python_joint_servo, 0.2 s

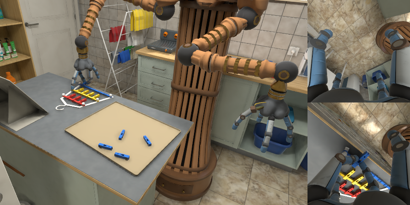R joints 105 104 -135 110 90 -43 -77, 275 -728 38, -1 0 -100, 25 97 0, 8, tips 0 -14 178, 115 0 177, 0 13 178, -116 0 177. L joints -41 71 92 116 -72 -97 16, 580 377 150, 0 0 -100, 0 -100 0, 195, tips 0 110 179, 110 0 179, 0 -110 179, -110 0 179. Torso joints 455. Base. Camera 1440 141 704, -83 -25 -50, -32 94 6
right.servo_j([1.838, 1.819, -2.358, 1.912, 1.566, -0.756, -1.347])
right.gripper.move(0.008)
right.move_thumb(0.000, -0.014, 0.178)
right.move_index(0.115, 0.000, 0.177)
right.move_middle(0.000, 0.013, 0.178)
right.move_ring(-0.116, 0.000, 0.177)
left.servo_j([-0.715, 1.241, 1.599, 2.024, -1.259, -1.691, 0.276])
left.gripper.move(0.195)
left.move_thumb(0.000, 0.110, 0.179)
left.move_index(0.110, 0.000, 0.179)
left.move_middle(0.000, -0.110, 0.179)
left.move_ring(-0.110, 0.000, 0.179)
torso.move(0.455)
base.move(0.000, 0.000, 0.000)

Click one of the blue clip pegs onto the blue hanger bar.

right.servo_j([1.838, 1.819, -2.358, 1.914, 1.566, -0.757, -1.355])
right.gripper.move(0.000)
right.move_thumb(0.000, 0.000, 0.169)
right.move_index(0.116, 0.000, 0.177)
right.move_middle(0.000, -0.008, 0.164)
